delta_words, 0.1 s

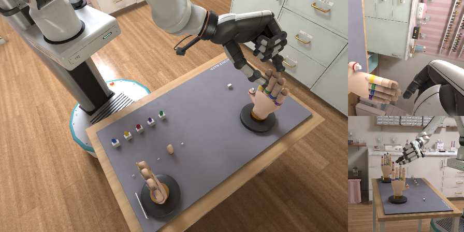R 224 387 360, 59 48 -65, 75 -3 66, 28, tips 21 32 177, 22 101 178, 9 62 105, -14 57 93, -30 55 85. Base. Camera 1373, -7 85 52, 100 8 0

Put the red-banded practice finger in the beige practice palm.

R left 14 down 3 near 6 tipaway 3 cw 3 tipleft 2 close 1t500501500i500500500m500500500r500500499l500500499
